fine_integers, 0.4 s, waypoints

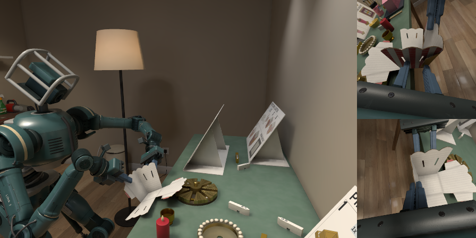R 470 -87 861, 44 63 -64, 82 -1 57, 1. L 526 2 846, 20 -83 -53, -78 20 -60, 30. Base. Camera 869 -835 1291, -24 94 -22, 97 25 -1
46953,-8704,86130,-17527,-21752,-13138,108,52582,220,84581,12437,-22107,13572,2969,0,0,0

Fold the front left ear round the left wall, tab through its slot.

46972,-8693,86052,-17543,-21766,-13055,284,52431,-212,84531,14510,-19707,15115,2961,-3,-2,-1
